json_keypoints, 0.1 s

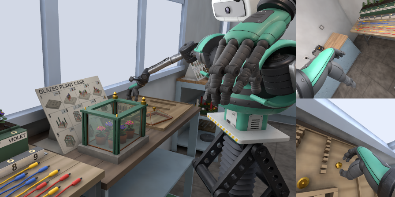R 291 -807 63, 0 0 -100, 51 -86 0, 35, tips 15 22 124, 24 71 125, 7 71 126, -10 40 66, -22 39 60. L 299 484 450, 0 1 -100, -91 -42 0, 96, tips 15 12 123, 21 -106 124, 4 -106 125, -13 -107 122, -28 -104 102. Base. Camera 528 887 550, -19 -95 -26, -98 18 5
{"right": {"points": [290.7, -806.8, 182.5, 276.7, -783.5, 62.5, 304.5, -830.5, 62.6], "thumb": [15.2, 21.8, 124.3], "index": [23.9, 71.2, 125.2], "middle": [6.6, 71.4, 125.5], "ring": [-9.8, 39.9, 66.5], "little": [-21.5, 38.7, 59.8]}, "left": {"points": [299.8, 483.5, 570.4, 246.6, 460.0, 450.4, 352.0, 508.5, 450.3], "thumb": [15.1, 12.0, 123.1], "index": [21.1, -105.7, 124.2], "middle": [4.0, -106.2, 125.3], "ring": [-12.5, -106.9, 121.5], "little": [-28.1, -104.4, 102.2]}, "base": [0.0, 0.0, 0.000]}

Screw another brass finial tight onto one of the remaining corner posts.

{"right": {"points": [294.0, -808.2, 170.2, 280.0, -784.7, 50.2, 307.9, -832.0, 50.3], "index": [23.4, 71.5, 125.2], "middle": [6.5, 71.9, 125.5], "ring": [-9.8, 39.8, 66.5], "little": [-21.3, 38.6, 59.7]}, "left": {"points": [299.8, 483.8, 570.3, 246.6, 460.3, 450.3, 352.0, 508.8, 450.2]}, "base": [-0.1, -0.1, 0.000]}
